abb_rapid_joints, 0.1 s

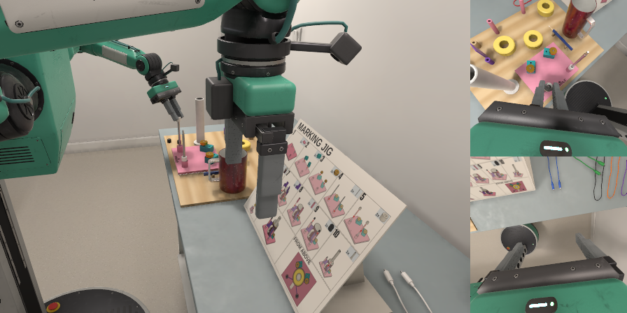R joints 11 112 2 105 115 -96 14, 424 -548 384, 0 0 -100, 0 -100 0, 110. L joints 94 88 -106 136 82 -45 -3, 442 296 162, 38 -45 -81, -77 -64 -1, 17. Torso joints 652. Base. Camera 313 -871 579, 26 86 -44, 96 -27 2
T_ROB_R: MoveAbsJ [10.6,112.2,1.8,104.5,114.6,-96.4,14.2], vmax, fine, tool0;
T_ROB_R: g_MoveTo 110.0;
T_ROB_L: MoveAbsJ [94.0,88.3,-106.2,135.8,82.4,-45.1,-3.0], vmax, fine, tool0;
T_ROB_L: g_MoveTo 16.6;
Set_torso [651.5];
Set_base [0.0,0.0,0.0];

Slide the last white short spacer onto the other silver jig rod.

T_ROB_R: MoveAbsJ [10.5,112.2,1.8,104.5,114.6,-96.4,14.2], vmax, fine, tool0;
T_ROB_L: MoveAbsJ [92.7,87.9,-107.0,135.4,80.8,-43.6,-2.7], vmax, fine, tool0;
T_ROB_L: g_MoveTo 8.7;
Set_base [0.0,0.1,0.0];
